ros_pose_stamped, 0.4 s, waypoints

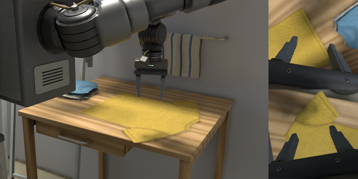R 423 -244 158, 0 0 -100, -48 88 0, 68. L 503 106 202, 0 0 -100, 66 75 0, 66. Base. Camera -522 -806 524, 79 53 -31, 56 -83 3
right_pose: {position: {x: 0.4228, y: -0.2443, z: 0.1578}, orientation: {x: 0.246, y: -0.969, z: 0.002, w: 0.000}}
right_gripper: {position: 0.0681}
left_pose: {position: {x: 0.5027, y: 0.1064, z: 0.2025}, orientation: {x: 0.354, y: 0.935, z: 0.002, w: 0.000}}
left_gripper: {position: 0.0660}
base: {forward: 0.0000, left: 0.0000, turn_left: 0.000}

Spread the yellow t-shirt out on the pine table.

right_pose: {position: {x: 0.3981, y: -0.2356, z: 0.1155}, orientation: {x: 0.372, y: -0.928, z: 0.001, w: -0.001}}
right_gripper: {position: 0.0561}
left_pose: {position: {x: 0.4736, y: 0.0936, z: 0.1404}, orientation: {x: 0.523, y: 0.852, z: 0.002, w: 0.000}}
left_gripper: {position: 0.0530}
